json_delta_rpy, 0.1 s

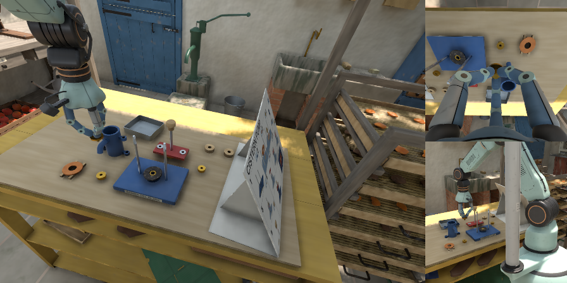R 445 162 194, -1 -1 -100, 50 87 -1, 8, tips 0 -12 145, 9 5 145, -12 7 145. Base. Camera 85 -206 547, 77 10 -63, 21 -97 11

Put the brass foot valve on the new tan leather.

{"arm": {"position": {"x": -2.3, "y": 17.6, "z": -13.9}, "grip": 0.00}}
